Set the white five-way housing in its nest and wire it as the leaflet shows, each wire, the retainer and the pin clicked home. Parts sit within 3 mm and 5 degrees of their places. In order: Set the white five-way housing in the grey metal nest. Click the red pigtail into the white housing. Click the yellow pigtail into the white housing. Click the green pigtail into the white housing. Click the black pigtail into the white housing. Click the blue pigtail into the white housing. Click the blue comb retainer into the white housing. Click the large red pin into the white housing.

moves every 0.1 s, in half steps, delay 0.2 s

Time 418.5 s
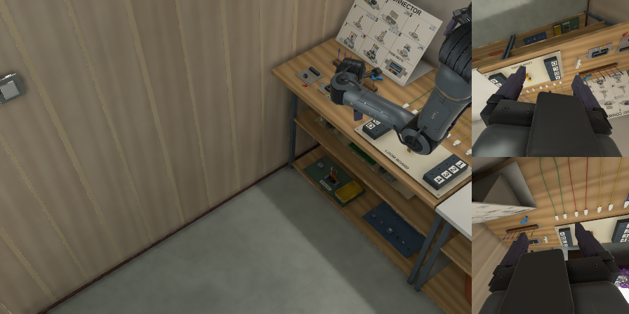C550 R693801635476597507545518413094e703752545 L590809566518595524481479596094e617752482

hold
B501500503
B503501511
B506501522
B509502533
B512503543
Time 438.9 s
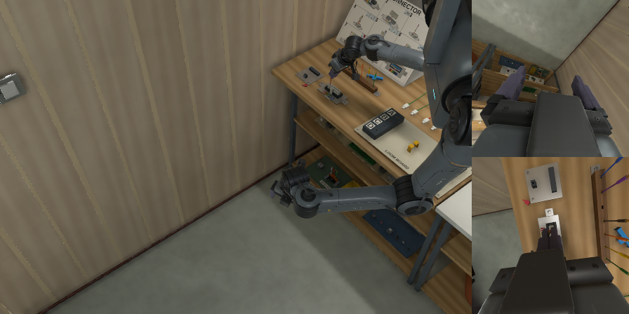C550 R586848653476591534582500557005e665781577 L528840489494595529416479550094e609783454

hold
R499502502
R499504502500500500513
R500504500
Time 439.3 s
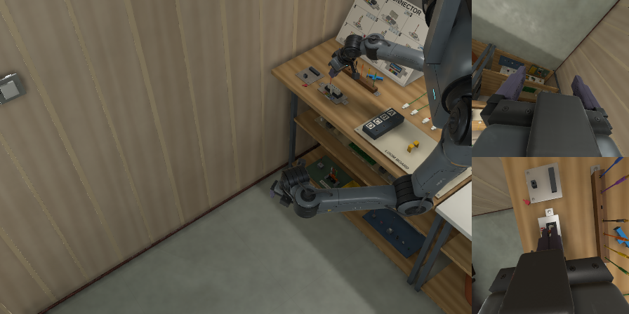C550 R586847653476591534582500557005e665781577 L528840490494595529416479550094e609783454

hold
hold
R502498499
R509486490
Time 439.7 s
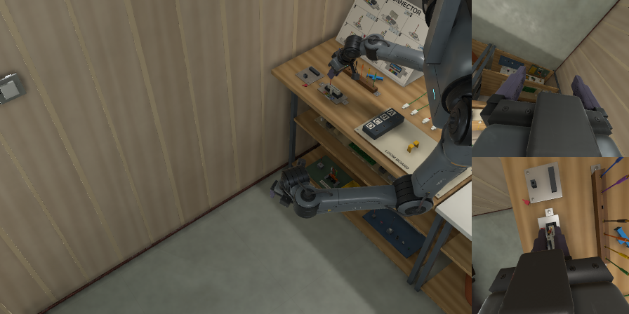C550 R586848653476591534582500557018e665781577 L528840490494595529416479550094e609783454

R520476481
R537476486
R552482494
R565488506e531490480
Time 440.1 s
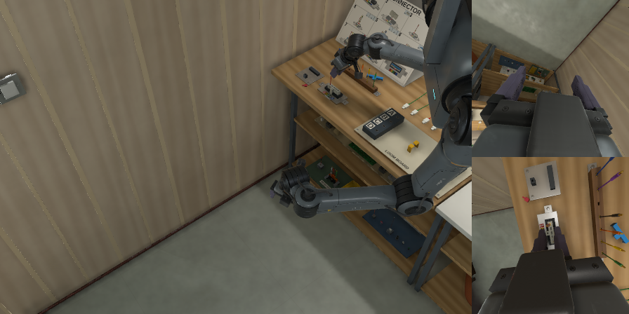C550 R590844650476591534582500557018e669780573 L528840489494595529416479550094e609783454

R577494516
R588496521
R592496522
R588496521
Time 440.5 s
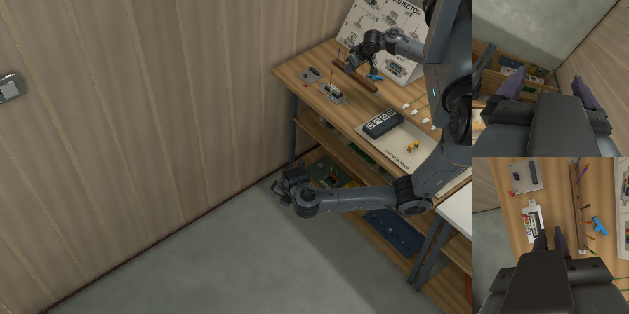C550 R604842653476591534582500557018e674778569 L528840490494595529416479550094e609783454

R578498518
R552510513
R529518508
R512512503
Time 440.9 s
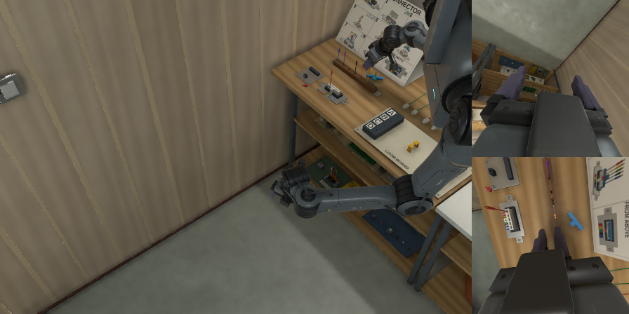C550 R623841657476591535582500557018e681775567 L528840490494595529416479550094e609783454

hold
hold
hold
R498516499
R498532499
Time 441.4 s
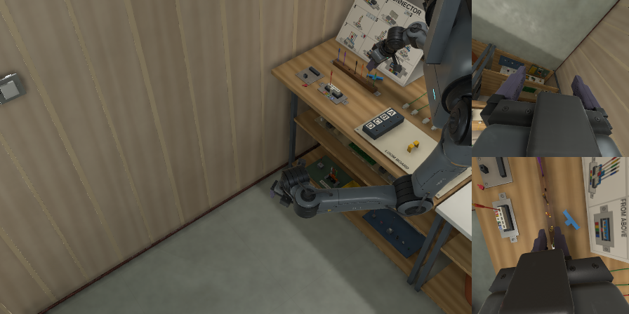C550 R625844658476591534582500557018e682774567 L528840490494595529416479550094e609783453

R500536500
R499530502
R500518500
hold
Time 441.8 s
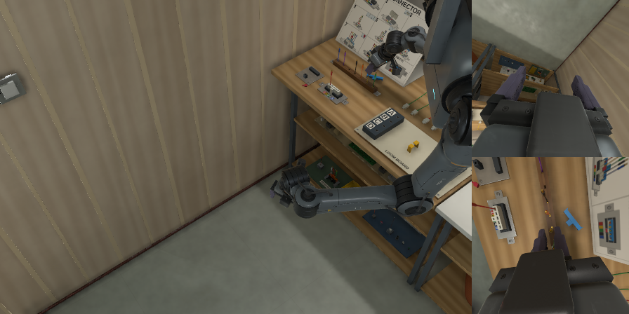C550 R625850658476591534582500557018e681775568 L528840489494595529416479550094e609783453

R500500500
R499498502500500500482
hold
R500500500
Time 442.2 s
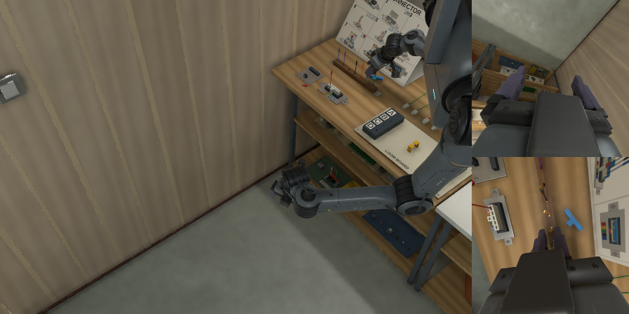C550 R625852658476591534582500557018e681775567 L528840490494595529416479550094e609783453

hold
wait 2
R500498500
R500480500
R498460499
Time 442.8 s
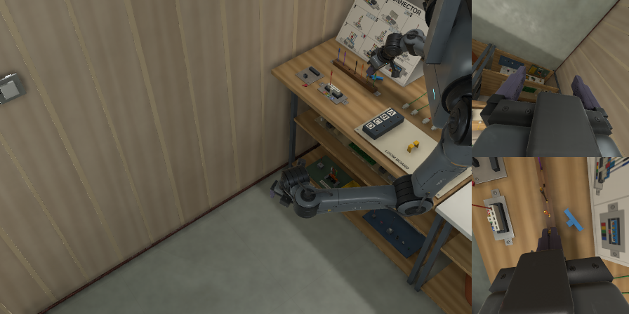C550 R625851658476591534582500557005e681775568 L528840490494595529416479550094e609783453

R486458498
R470466498
R441478494
R417490491
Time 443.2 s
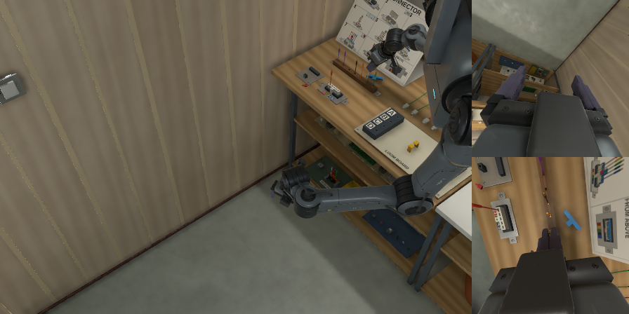C550 R624845658476591534582500557005e681775567 L529840490494595529416479550094e609783453

R403494489
R399496488
R408500486
R421504484
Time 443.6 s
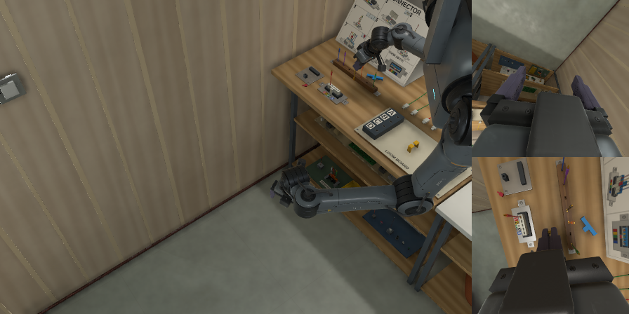C550 R604841655476591534582500557005e672779571 L528840490494595529416479550094e609783453

R443506482
R464510481
R482508489
R495502496
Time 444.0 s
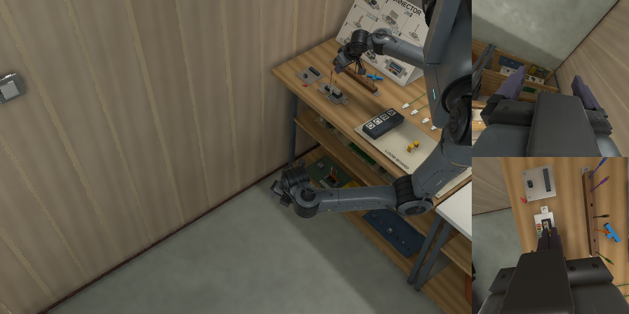C550 R590842652477591534582500557005e667780574 L528840490494595529416479550094e609783453

hold
hold
hold
R499502502
R499504502
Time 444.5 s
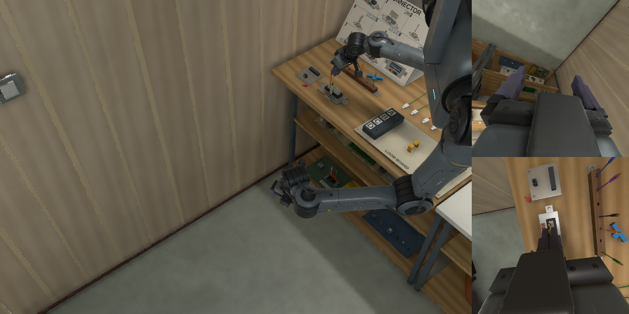C550 R587843651476591534582500557005e667780574 L528840490494595529416479550094e609783453

R499506502
R500510500
R500512500
R502514499
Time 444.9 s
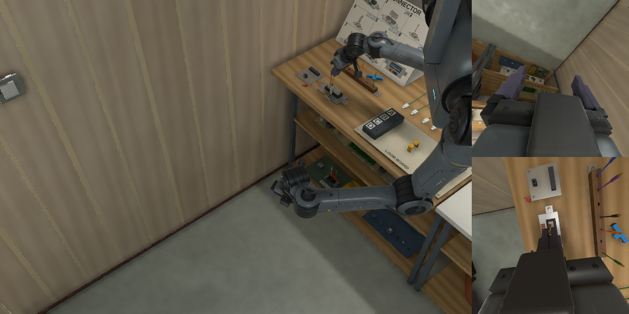C550 R587844651476591534582500557005e667780575 L528840490494595529416479550094e609783453

R501500498
hold
hold
hold
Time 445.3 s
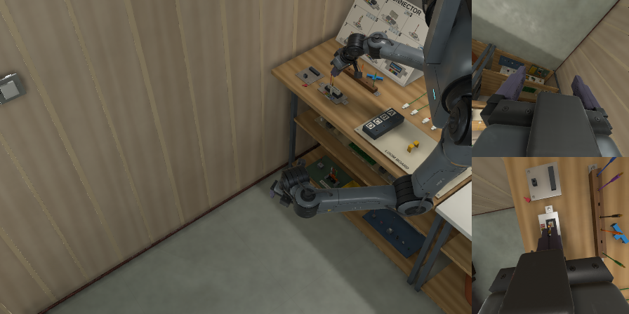C550 R587844651476591534582500557005e667780575 L528840489494595529416479550094e609783453

hold
hold
R502496499501500502500
R504492499
R502494501499502502500
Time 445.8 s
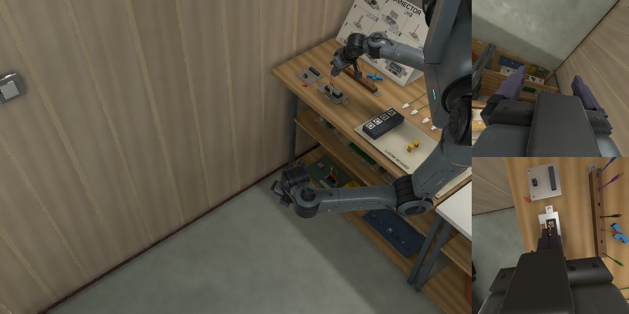C550 R587844651476591534582500557005e667780575 L528840490494595529416479550094e609783454

hold
hold
hold
hold
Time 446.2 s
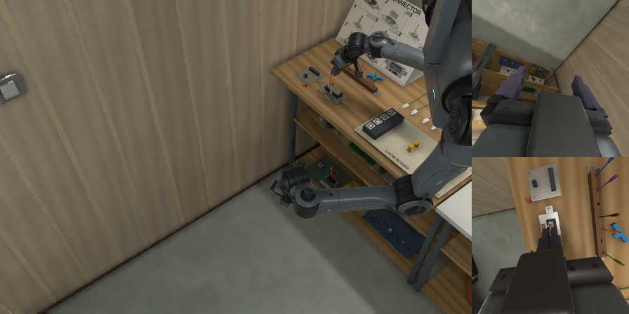C550 R587843651475590535582501557005e667780574 L528840490494595529416479550094e609783453

hold
R498502501500498500500
R498506501
R500508500
R500510500
R500512500
